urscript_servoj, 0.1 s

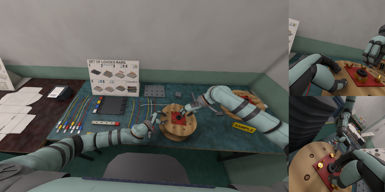R joints 29 61 -35 107 120 -84 -35, 373 -227 154, 1 0 -100, -5 100 -1, 16, tips 13 26 103, 20 55 105, 6 54 105. L joints 27 23 -71 102 -25 -40 147, 362 -108 117, 13 -89 -44, -98 -5 -18, 24, tips 17 -24 103, 20 -60 105, 8 -62 105. Torso joints 384. Base. Head 3 49. Camera 75 4 662, 65 3 -76, 5 -100 0
servoj([0.4993, 1.0685, -0.6032, 1.8675, 2.0984, -1.4598, -0.6036]) # right
rq_move(205) # right
set_thumb([0.013, 0.026, 0.103]) # right
set_index([0.020, 0.055, 0.105]) # right
set_middle([0.006, 0.054, 0.105]) # right
servoj([0.4733, 0.4017, -1.2333, 1.7880, -0.4438, -0.6927, 2.5725]) # left
rq_move(179) # left
set_thumb([0.017, -0.024, 0.103]) # left
set_index([0.020, -0.060, 0.105]) # left
set_middle([0.008, -0.062, 0.105]) # left
set_torso([0.384])
set_base([0.000, 0.000, 0.0000])
set_head([0.0518, 0.8482])

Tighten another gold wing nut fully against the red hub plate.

servoj([0.6190, 1.0257, -0.6970, 1.7727, 2.3203, -1.7303, -0.8338]) # right
rq_move(196) # right
set_thumb([0.012, 0.023, 0.105]) # right
set_index([0.020, 0.055, 0.106]) # right
set_middle([0.006, 0.056, 0.105]) # right
servoj([0.4765, 0.3936, -1.2387, 1.7651, -0.4336, -0.6898, 2.5724]) # left
rq_move(166) # left
set_thumb([0.013, -0.020, 0.105]) # left
set_middle([0.006, -0.060, 0.105]) # left
